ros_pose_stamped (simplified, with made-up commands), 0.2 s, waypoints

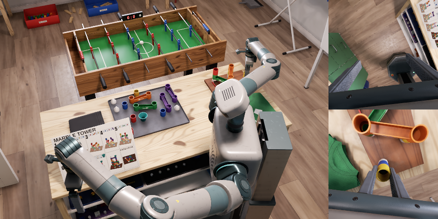R -191 -878 106, 0 0 -100, -15 -99 0, 34. L 629 272 500, 0 0 -100, 0 -100 0, 128. Base. Camera 295 916 1610, 3 -70 -72, -100 -3 -2
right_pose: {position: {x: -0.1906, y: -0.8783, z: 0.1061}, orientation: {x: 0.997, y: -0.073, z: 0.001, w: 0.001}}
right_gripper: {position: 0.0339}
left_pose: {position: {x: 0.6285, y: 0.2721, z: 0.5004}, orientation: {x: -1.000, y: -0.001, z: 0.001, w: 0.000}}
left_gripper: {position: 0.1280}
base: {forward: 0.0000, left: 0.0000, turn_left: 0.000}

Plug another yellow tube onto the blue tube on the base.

right_pose: {position: {x: -0.1904, y: -0.8781, z: 0.1038}, orientation: {x: 0.997, y: -0.073, z: 0.002, w: 0.001}}
right_gripper: {position: 0.0243}
left_pose: {position: {x: 0.6284, y: 0.2717, z: 0.5005}, orientation: {x: -1.000, y: -0.001, z: 0.001, w: 0.000}}
base: {forward: -0.0001, left: 0.0001, turn_left: 0.000}
